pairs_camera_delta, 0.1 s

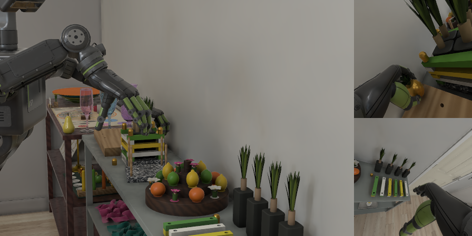R -125 21 1234, -1 98 20, 97 5 -24, 96, tips 15 -12 123, 21 106 124, 4 106 125, -13 107 122, -28 104 102. L -80 67 2257, 26 96 6, -87 21 45, 38, tips 15 -21 124, 24 -74 125, 6 -75 125, -10 -40 62, -21 -39 56. Base. Camera 580, 1 -98 -19

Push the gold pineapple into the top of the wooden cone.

R: position x=+0 y=+0 z=+0 | L: position x=+1 y=-10 z=-1 rotation rx=+0.0 ry=+0.0 rz=-0.1 grip=-15 thumb thumb_x=+3 thumb_y=-37 thumb_z=-14 index index_x=-2 index_y=+21 index_z=-5 middle middle_x=-1 middle_y=+20 middle_z=-7 ring ring_x=+0 ring_y=+0 ring_z=-3 little little_x=+0 little_y=-1 little_z=-2 | base forward=+0 left=+0 turn_left=+0.0
